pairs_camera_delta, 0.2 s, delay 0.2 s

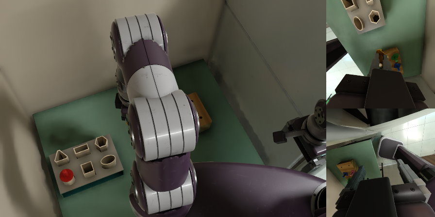R 337 115 937, -5 47 88, 35 83 -43, 94. L -88 28 1087, -4 47 88, 9 -88 47, 12. Base. Camera 1175, 5 -47 -88

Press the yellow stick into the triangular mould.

R: position x=+0 y=+0 z=+0 | L: position x=-97 y=+29 z=-21 rotation rx=+0.5 ry=-6.4 rz=-10.8 grip=-12 | base forward=+0 left=+0 turn_left=+0.0
